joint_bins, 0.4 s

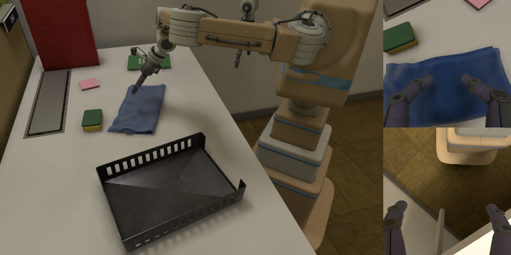R joints 99 20 -96 115 -84 3 94, 335 -154 73, 0 0 -100, 0 100 0, 126, tips 0 -74 146, 0 74 147. L joints 101 29 -109 81 -67 -22 -111, 580 315 88, 49 20 -85, 32 -95 -4, 43, tips 0 30 146, 0 -29 147. Torso joints 401. Camera -76 1031 672, 39 -67 -64, -86 -50 0

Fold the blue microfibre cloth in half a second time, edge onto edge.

128 128 128 128 128 128 128 255 128 128 128 128 128 128 134 182 128 178 114 126 139 96 128 129 128 128 127 128 128
